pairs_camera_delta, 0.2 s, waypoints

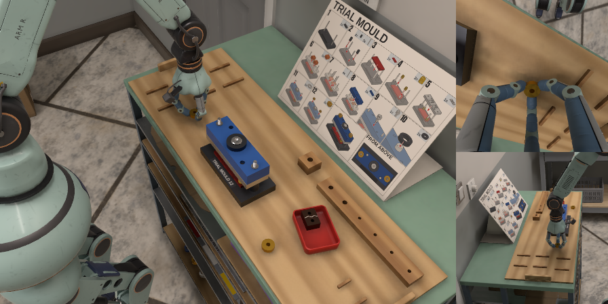R -86 -107 1172, 2 66 75, -45 -67 60, 22, tips 0 -20 146, 17 9 146, -15 8 146. Base. Camera 848, -2 -66 -75

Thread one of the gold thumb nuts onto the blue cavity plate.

position x=+1 y=-13 z=-21 rotation rx=-0.1 ry=-2.2 rz=-2.5 grip=-15 thumb thumb_x=+0 thumb_y=+7 thumb_z=-3 index index_x=-10 index_y=-6 index_z=-5 middle middle_x=+11 middle_y=-6 middle_z=-6 | base forward=+0 left=+0 turn_left=+0.0
